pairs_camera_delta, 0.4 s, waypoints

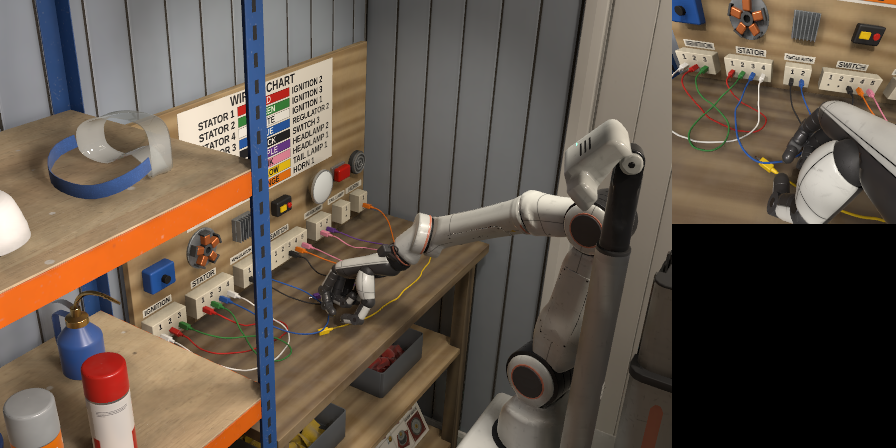R 4 220 1765, -33 94 10, -71 -32 63, 6, tips 24 47 155, 25 87 157, 9 61 105, -14 57 94, -30 56 85. Base. Camera 1011, 1 -89 -45

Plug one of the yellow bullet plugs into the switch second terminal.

position x=-17 y=+6 z=-5 rotation rx=-0.2 ry=-5.9 rz=-2.6 grip=-1 thumb thumb_x=+0 thumb_y=-1 thumb_z=+0 index index_x=+0 index_y=+1 index_z=+0 middle middle_x=+0 middle_y=+0 middle_z=+0 ring ring_x=+0 ring_y=+0 ring_z=+0 little little_x=+0 little_y=+0 little_z=+0 | base forward=+0 left=+0 turn_left=+0.0
